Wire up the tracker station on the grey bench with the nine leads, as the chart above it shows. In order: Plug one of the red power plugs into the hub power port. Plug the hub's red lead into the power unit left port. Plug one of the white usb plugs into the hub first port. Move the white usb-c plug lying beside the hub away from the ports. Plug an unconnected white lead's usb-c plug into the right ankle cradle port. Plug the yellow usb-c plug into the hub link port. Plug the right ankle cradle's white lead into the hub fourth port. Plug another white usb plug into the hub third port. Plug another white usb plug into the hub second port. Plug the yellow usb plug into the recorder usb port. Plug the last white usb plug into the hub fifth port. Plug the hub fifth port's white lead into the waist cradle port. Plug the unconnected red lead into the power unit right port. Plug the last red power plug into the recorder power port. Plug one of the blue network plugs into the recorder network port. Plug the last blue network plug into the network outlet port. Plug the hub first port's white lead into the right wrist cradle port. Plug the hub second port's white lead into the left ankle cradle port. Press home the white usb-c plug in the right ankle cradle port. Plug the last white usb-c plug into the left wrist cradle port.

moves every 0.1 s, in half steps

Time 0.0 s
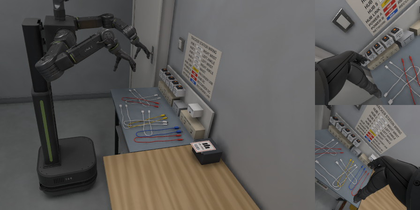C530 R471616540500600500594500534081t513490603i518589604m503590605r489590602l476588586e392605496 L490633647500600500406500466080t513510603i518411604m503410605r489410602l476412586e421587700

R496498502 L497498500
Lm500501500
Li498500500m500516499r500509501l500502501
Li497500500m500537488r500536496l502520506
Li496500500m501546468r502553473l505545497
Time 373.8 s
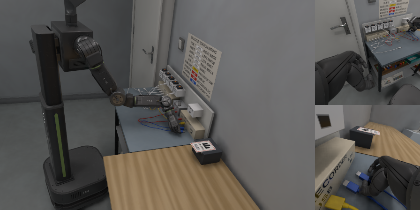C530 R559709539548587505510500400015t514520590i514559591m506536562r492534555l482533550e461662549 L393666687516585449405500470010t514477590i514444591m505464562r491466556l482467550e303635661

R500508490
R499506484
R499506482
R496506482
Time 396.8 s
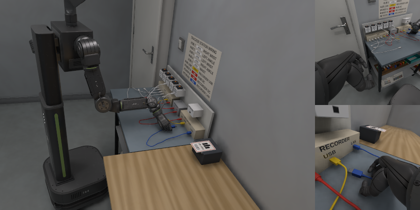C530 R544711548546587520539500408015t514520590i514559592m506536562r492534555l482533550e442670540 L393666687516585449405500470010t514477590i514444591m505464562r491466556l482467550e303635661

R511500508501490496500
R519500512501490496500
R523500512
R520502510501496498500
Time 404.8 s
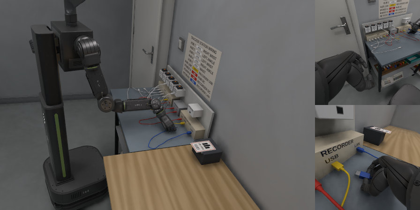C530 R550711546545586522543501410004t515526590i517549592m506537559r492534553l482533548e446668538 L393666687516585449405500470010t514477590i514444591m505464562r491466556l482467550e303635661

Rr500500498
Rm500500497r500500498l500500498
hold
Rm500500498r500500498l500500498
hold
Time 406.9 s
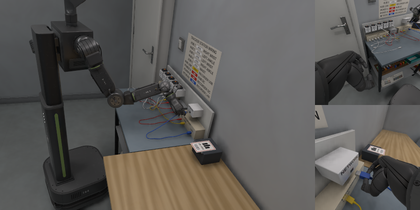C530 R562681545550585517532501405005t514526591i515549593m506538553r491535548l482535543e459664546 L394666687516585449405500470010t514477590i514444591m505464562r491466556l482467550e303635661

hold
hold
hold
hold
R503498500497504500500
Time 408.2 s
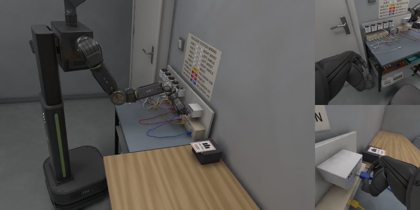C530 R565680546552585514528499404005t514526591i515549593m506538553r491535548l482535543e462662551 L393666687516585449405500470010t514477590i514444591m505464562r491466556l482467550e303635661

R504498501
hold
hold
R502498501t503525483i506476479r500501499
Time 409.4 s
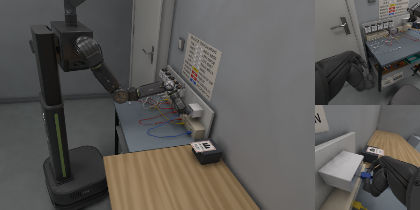C530 R566680546552585510521499402003t511528590i516551593m506538553r491536547l482535543e465660554 L393666686516585450405500470010t514477590i514444591m505464562r491466556l482467550e303635661

hold
hold
R504500505500504500500
R507500508500508500500t506525482i506472474
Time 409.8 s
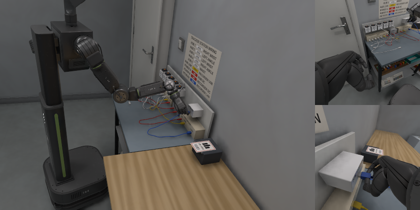C530 R567680547553585509519499402003t511529590i515551593m506538553r491536547l482535543e465660554 L393666686516585450405500470010t514477590i514444591m505464562r491466556l482467550e303635661

R510500510500512500500
R514498511500512500500
R519500512500510500500
R523500510
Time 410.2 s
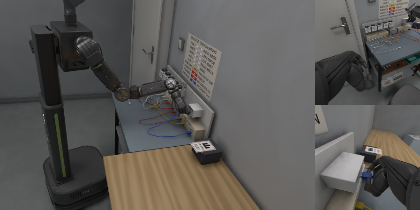C530 R568680548553585506513499401002t508530589i515552593m506538553r491536547l482535543e468658556 L393666686516585450405500470010t514477590i514444591m505464562r491466556l482467550e303635661

R526500509t510525481i507470474
R526500509
hold
R515500506
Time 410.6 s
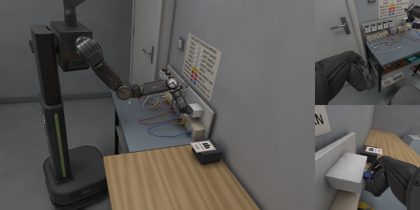C530 R570680548553585505512499401002t508531589i515553593m506538553r491536547l482535543e470656558 L393666686516585450405500470010t514477590i514444591m505464562r491466556l482467550e303635661

hold
hold
hold
R504500501501488498500
R498500496501480498500
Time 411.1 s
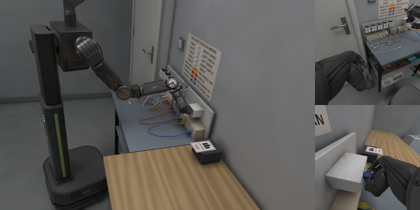C530 R570680548553585506512499401002t508531589i515553593m506538553r491536547l482535543e470656557 L393665686516585450405500470010t514477590i514444591m505464562r491466556l482467550e303635661

R494502495500476500500
R494502495498478499500
hold
hold
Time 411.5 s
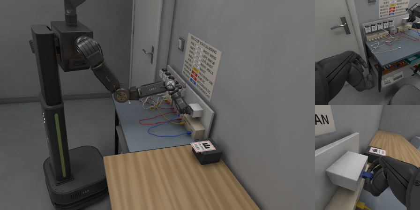C530 R569680548553584511524498403002t510530589i515553593m506538553r491536547l482535543e466659555 L393666687516585449405500470010t514477590i514444591m505464562r491466556l482467550e303635661

R497500498
R498500499
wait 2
Rt504514492i503481489
Rt500501500i500499500
Rt500499500i500501500
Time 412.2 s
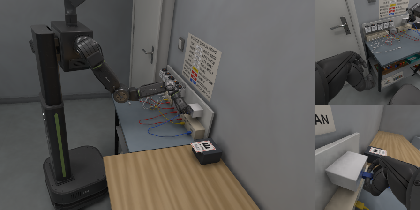C530 R569680548553584512525498403003t511530590i515552594m506538553r491536547l482535543e466659554 L393666687516585449405500470010t514477590i514444591m505464562r491466556l482467550e303635661

Rt500498500i500502500
R498500499t500498499i500502499
Rt500497500i499503500
R498500499502500501500t501493501i499507499m500499504r500499503l500499503
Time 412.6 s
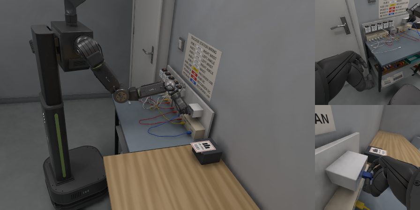C530 R569680548553584512525498403007t511527589i515555593m506538553r491536547l482535543e466659554 L393666687516585449405500470010t514477590i514444591m505464562r491466556l482467550e303635661

Rt502494501i499504499m500500505
R498498499t503496501i500501499m500500505r500498506l500499505
R498498499500500500500m499500505r500500503
Ri500499499r500500503
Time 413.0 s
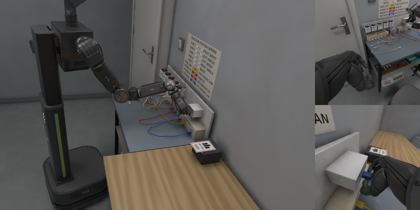C530 R569680548552584512525499403014t513521591i515559592m505537560r491535552l482534548e466659554 L393666687516585449405500470010t514477590i514444591m505464562r491466556l482467550e303635661

Rm500499503r500500502l500500501
hold
Rl500500501
R498498496m500500501r500500501
R495492496l501500501
R483480492500496500500m500500501
R464466488500490500500r500499501l501499500
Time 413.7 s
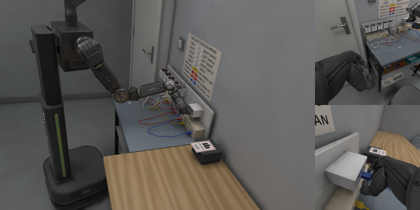C530 R568680548552584512525499403014t514521591i514558591m505536562r492534555l482534550e465659554 L393666687516585449405500470010t514477590i514444591m505464562r491466556l482467550e303635661

R443460480500476500500l500499500
R420460473502456501500
R408466466500438503500e413540410
R404474465499426502500e408532389
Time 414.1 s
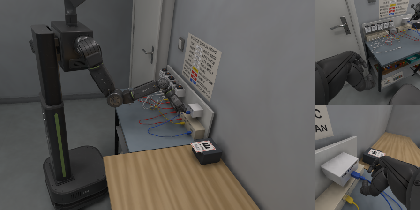C530 R558674545549585522542499409014t514521591i514558591m505536563r492533556l482533550e456665547 L393666687516585449405500470010t514477590i514444591m505464562r491466556l482467550e303635661

R406480469499418502500
R409484474497414500500
R414488485499412502500
R418492499499412502500e430480380
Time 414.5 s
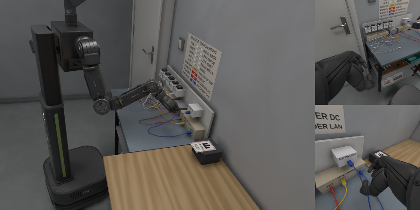C530 R543671541535585539576499435014t514521591i514558591m505536563r492533556l482533550e443667528 L393666686516585449405500470010t514477590i514444591m505464562r491466556l482467550e303635661

R425500516499412502500e444460371
R435510534499412502500e462452381
R448518549499412502500
R462524561499412502500
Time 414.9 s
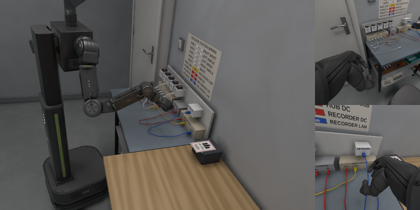C530 R533672544516586548595498470014t514521591i514558591m505536563r492533556l482533550e436662511 L393666686516585449405500470010t514477590i514444591m505464562r491466556l482467550e303635661

R473528570499412502500
R479530574499412502500
R482532577499414502500
R484532581500414500500
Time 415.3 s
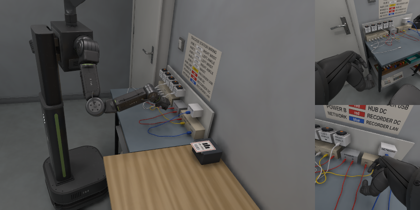C530 R528677556490587548598499522014t514521591i514558591m505536563r492533556l482533550e441656504 L393666686516585449405500470010t514477590i514444591m505464562r491466556l482467550e303635661

R482534587500416500500
R482536594500420500500
R483534590500430500500e573484530
R485530576500446500500e561486526
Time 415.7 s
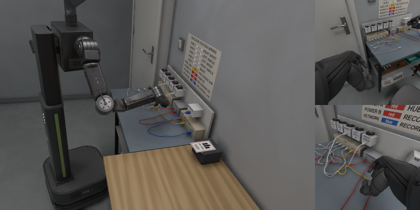C530 R524683570471587539580500560014t514521591i514558591m505536563r492533556l482533550e452653507 L393666686516585450405500470010t514477590i514444591m505464562r491466556l482467550e303635661

R489520552498464499500
R493512530
hold
hold
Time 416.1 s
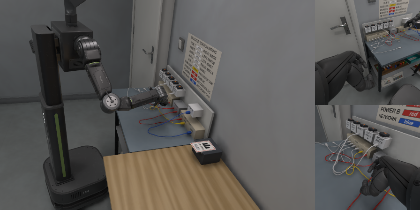C530 R523685577465588533570500572014t514521591i514558591m505536563r492533556l482533550e458652509 L394666686516585449405500470010t514477590i514444591m505464562r491466556l482467550e303635661

hold
hold
hold
B501504499
B503512496
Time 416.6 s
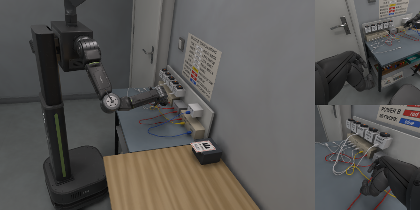C530 R523686577466588533569500572014t514521591i514558591m505536563r492533556l482533550e457652510 L393666686516585450405500470010t514477590i514444591m505464562r491466556l482467550e303635661

B505521493
R496498505500500500500 B507530491
B508538489
R498498503 B510545486
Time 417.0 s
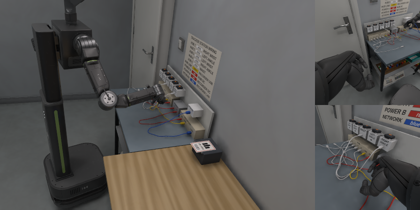C530 R518686584466588534571500570014t514521591i514558591m505536563r492533556l482533550e452652519 L392665697514585449404500473010t514477590i514444591m505464562r491466556l482467550e301635674

B512551484
B514557482
B515562480
B516566479
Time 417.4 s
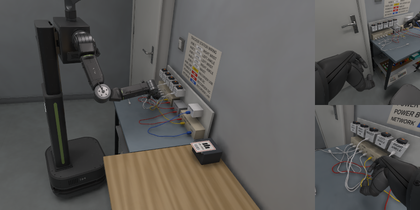C530 R512686597468588536574500567014t514521591i514558591m505536563r492533556l482533550e441652538 L390665716512585449403500477010t514477590i514444591m505464562r491466556l482467550e299635701

B516569479
B517570478
B517571478
B517570478
